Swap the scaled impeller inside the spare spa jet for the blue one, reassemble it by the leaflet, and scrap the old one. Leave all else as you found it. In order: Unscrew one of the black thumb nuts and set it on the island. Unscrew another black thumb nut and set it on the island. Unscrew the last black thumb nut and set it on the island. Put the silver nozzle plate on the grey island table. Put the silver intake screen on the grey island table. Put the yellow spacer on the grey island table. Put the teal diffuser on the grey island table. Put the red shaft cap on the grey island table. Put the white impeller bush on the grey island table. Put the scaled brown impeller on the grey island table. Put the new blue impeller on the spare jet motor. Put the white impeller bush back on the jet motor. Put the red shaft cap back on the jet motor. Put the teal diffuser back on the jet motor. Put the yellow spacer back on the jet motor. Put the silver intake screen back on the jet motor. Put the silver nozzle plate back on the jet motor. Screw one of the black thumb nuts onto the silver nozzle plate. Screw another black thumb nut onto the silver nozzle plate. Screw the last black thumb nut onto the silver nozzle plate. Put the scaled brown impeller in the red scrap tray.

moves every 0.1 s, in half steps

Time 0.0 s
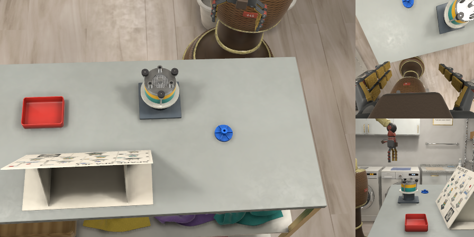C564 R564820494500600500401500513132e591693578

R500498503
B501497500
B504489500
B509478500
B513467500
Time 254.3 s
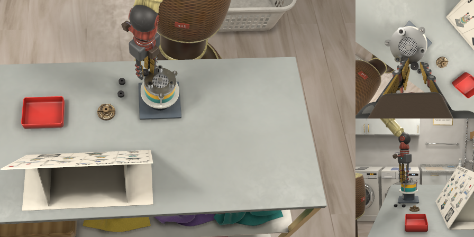C564 R490844460500600500443500418032e514707538

R500498503499382502500
R500498503499382502500
R500496503500382500500
R500496503500382500500
R500496503498382499500
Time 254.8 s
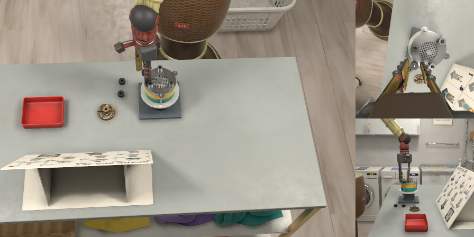C564 R490844460500600500549500413032e514707538

R500496503498388499500
R499496502500430500500
R499498502500476500500
hold
hold
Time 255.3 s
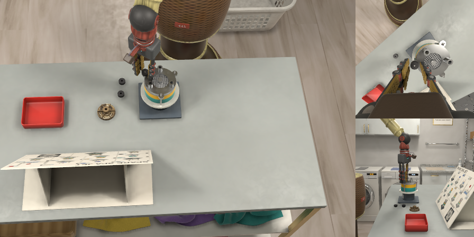C564 R490844460500600500587500450032e514707538

hold
hold
R500496503
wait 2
R500496503500500500480
hold
R499498502500502500500
R499498502500508500500
R500496503500544500500
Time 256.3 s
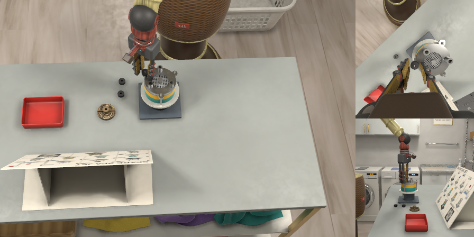C564 R490844460500600500583500444029e513707538

R500496503500580500500
R500496503500598500500
R500498503500602500500
R500498503500604500500
R500496503500604500500
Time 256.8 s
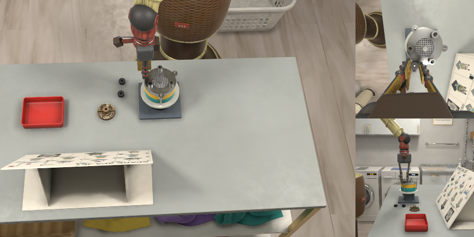C564 R490844460500600500504500400022e514707538

R502496501500604500500
R502496501500604500500
R502496501500604500500
R500496500500604500500
R500496500500604500500
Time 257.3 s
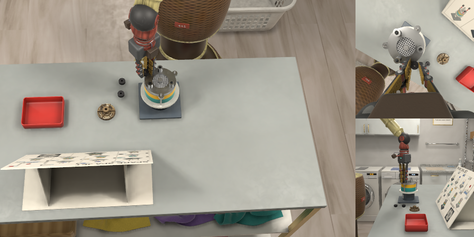C564 R490844460500600500419500441022e514707538

R500496500500602500500
R500496500500602500500
R500496500500604500500
R500496500500604500500
R500496500500604500500
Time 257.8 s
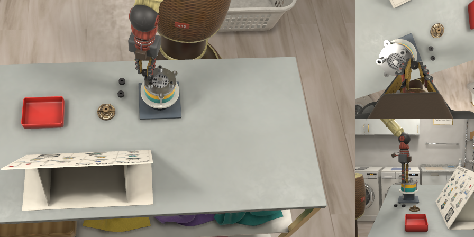C564 R490844461500600500406500533022e514707538

R498496499500604500500
R498496499500604500500
R498496499499604502500
R498496499499600502500
R498496499499584502500
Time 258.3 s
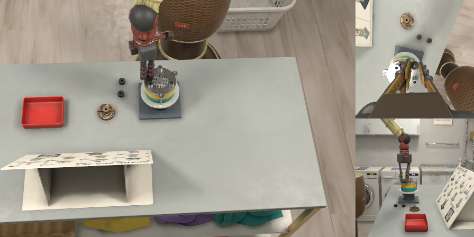C564 R490844460500600500472500596022e514707538

R497496500499566502500
R497496500499556502500
R497496500500554500500
R497496500500556500500
R497496500499556502500
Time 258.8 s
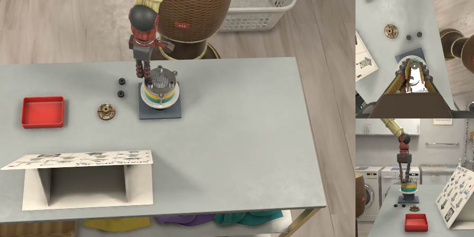C564 R490844460500600500526500597022e513707538

R497496500499556502500
R497496500500556500500
R497496500500556500500
R497496500500556500500
R497496500500556500500
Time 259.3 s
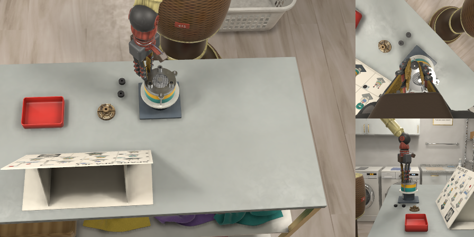C564 R490844460501600500570499571022e513707538

R497496503499554502500
R497496503499540502500
R497496503500528500500
R497496503500522500500
R500496503500496500500
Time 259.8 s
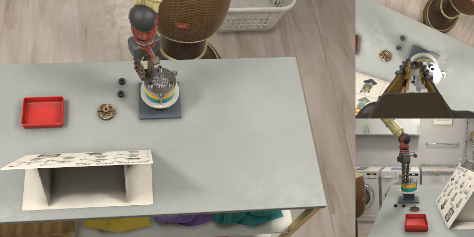C564 R490844460500600500587500549022e514707538

hold
hold
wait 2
R497496503500498500513
hold
hold
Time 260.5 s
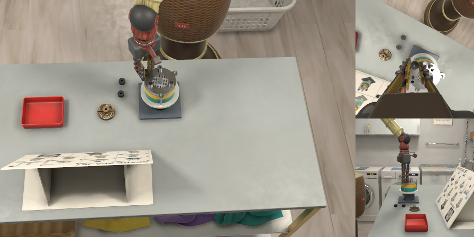C564 R490844460500600500585500553022e514707538

hold
hold
R502496501500496500500
R502482501500480500500
R500464503500460500500
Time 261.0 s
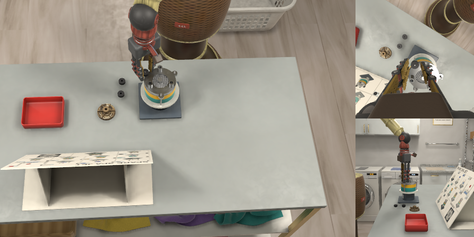C564 R490842460500600500579500562035e514706538

R495444506500434500500
R485438511500414500500
R465456522500406500500
R443490532500404500500
R434534536500402500500
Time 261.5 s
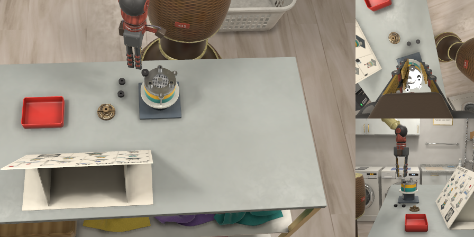C564 R481833465500600499508501600035e513702545

R436570534500402500500
R443596532500404500500
R452606527499404502500
R469604521500404503500
R483598514500402503500
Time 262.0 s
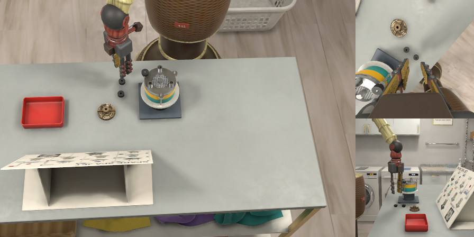C564 R468860472501600501426500568035e502712536

R493582508499402502500
R499566504499406502500
R500544503497424503500
R503528503497446500500
R503512503497470500500
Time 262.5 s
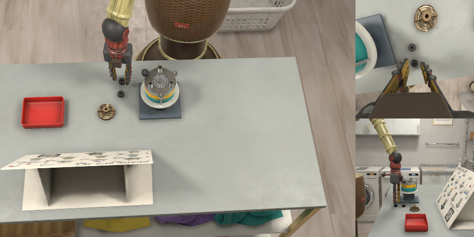C564 R467874472501600500400501505035e497721529

hold
hold
hold
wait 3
R503496500
hold
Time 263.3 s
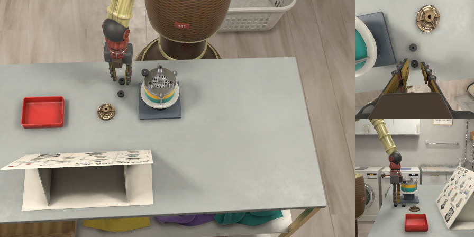C564 R468874472500600499400500503035e497721529

hold
hold
R502510504
R502522504502500501500
R502524504
R502514501500502500500
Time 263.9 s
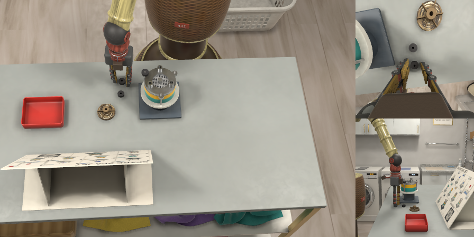C564 R468878472500600500400500503035e496723527

hold
hold
R502498501
hold
R502498501500500500480
